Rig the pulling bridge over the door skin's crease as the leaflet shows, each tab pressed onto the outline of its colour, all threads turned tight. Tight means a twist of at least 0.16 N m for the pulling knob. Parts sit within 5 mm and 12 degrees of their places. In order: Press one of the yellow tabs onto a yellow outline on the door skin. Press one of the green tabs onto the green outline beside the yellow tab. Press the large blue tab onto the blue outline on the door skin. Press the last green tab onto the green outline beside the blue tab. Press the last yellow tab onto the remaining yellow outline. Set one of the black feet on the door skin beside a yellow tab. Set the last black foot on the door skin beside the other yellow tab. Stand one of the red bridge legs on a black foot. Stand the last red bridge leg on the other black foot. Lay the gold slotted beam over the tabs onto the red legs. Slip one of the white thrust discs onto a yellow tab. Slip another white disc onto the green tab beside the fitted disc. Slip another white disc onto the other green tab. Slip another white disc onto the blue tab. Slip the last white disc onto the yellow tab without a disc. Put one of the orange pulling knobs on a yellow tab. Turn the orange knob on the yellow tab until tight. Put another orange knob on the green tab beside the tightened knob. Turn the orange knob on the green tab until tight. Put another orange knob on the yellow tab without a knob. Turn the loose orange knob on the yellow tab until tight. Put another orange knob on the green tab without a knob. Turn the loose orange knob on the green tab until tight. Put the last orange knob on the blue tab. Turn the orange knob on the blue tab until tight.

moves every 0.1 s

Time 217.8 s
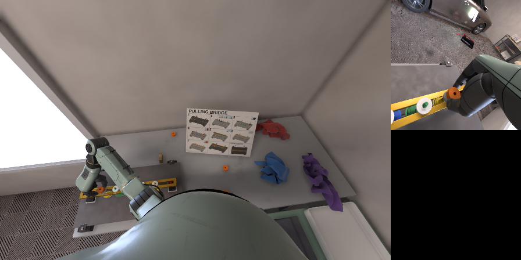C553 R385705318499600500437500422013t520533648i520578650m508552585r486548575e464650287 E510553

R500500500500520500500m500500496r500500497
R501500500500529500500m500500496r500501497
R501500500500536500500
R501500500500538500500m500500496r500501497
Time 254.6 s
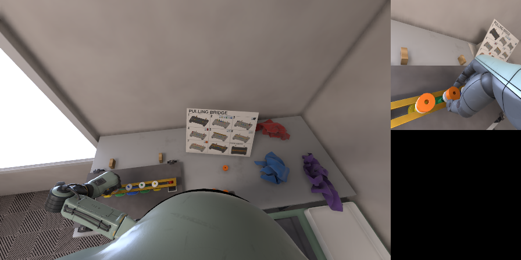C553 R402705320500600501559499580018t519531648i520582650m509554575r487552568e467659263 E510553

R500500500499498500500t501496500i500503500
R500500500499489500500t500497500i499503500
R500500500500478500500t500499500m500499504r500499503
R501500500500468500500m500498508r500499506
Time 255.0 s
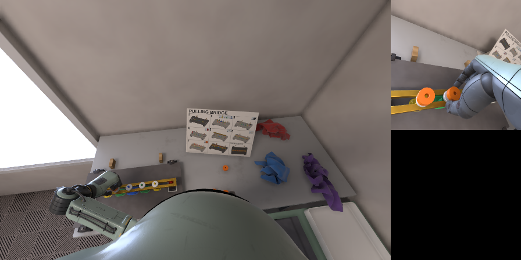C553 R402705320500600500544500590023t520528648i520585650m509554576r487551568e472661261 E510553

R501499500500461500500m500499510r500499506
R501499500501460501500m499499508r500499507
R500500500501463501500t500499500m499500506r500499506
R500500501500466501500m500500503r500498505
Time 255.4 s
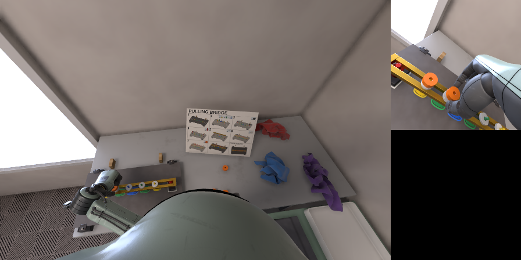C553 R402705320501600500487500599022t520528648i520585650m508552587r487550577e486665257 E510553

R500500501500467501500m500501502
R500500500500468501500m500501502
R500500500500470501500
R500500500500471501500m500500501
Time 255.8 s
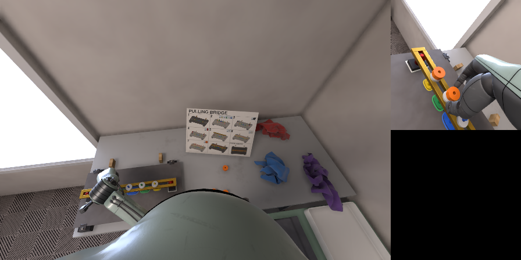C553 R402705321501600500437500578023t520527648i520586650m508553589r487548579e494667255 E510553

R500500500500471501500
R499500500500471501500
R499500500499470500500
R500499501499470500500
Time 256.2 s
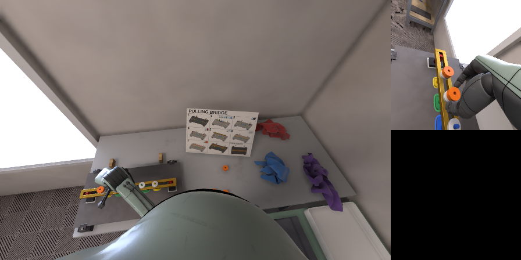C553 R401705321501600501409500542023t520527648i520586650m508552589r487548579e495667257 E510553

R500500501499470500500
R500500501499469500500
R500500500499468500500
R500500500499465500500
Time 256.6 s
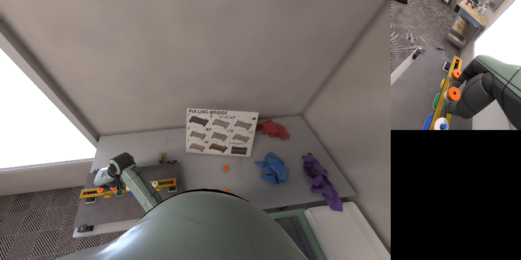C553 R401705321500600501400500494023t520527648i520586650m508552589r487548579e490665265 E510553

R499500500499462500500
R499499501499461500500i500499500
R500499501499467500500
R500499500499475499500t500505500i501494499m500500499r500500499
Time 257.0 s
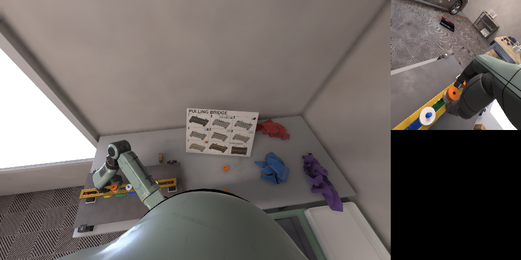C553 R401705321499600500418500443023t520527648i520585650m508552589r487548579e481660277 E510553

R500500499500485499500t500501500i500498500m499500500r500500501
Rt500504500i501496500m500500501
Rt500503501i500497501m500500501r500500501
R500499500i500496500
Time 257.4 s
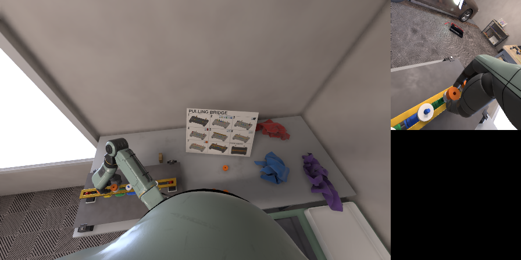C553 R401705321500600501423500436017t520530649i521581650m508552590r487548580e478658280 E510553

Rt500498500i500495500
Rt500505499i500494499m500500499r500500499
Rt501513497i502488497m500500497r500500497
Rt502521495i503482495m500499496r500500496
R501500501500509500500i503482494m500500496
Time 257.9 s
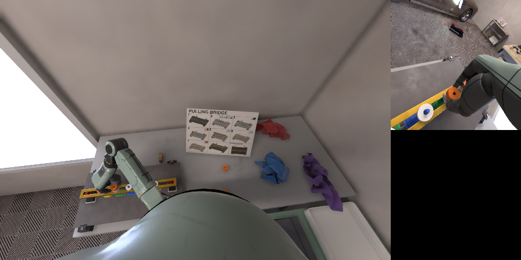C553 R401705321500600500423500436014t520532649i521578650m508552587r487548577e478658280 E510553

R501500500500520500500t501521494i503481494m500500496r500500496
R501500500500529500500m500500496
R501500500500536500500m500500496r500500497
R501500500501538501500t504520495m500500496r500501497
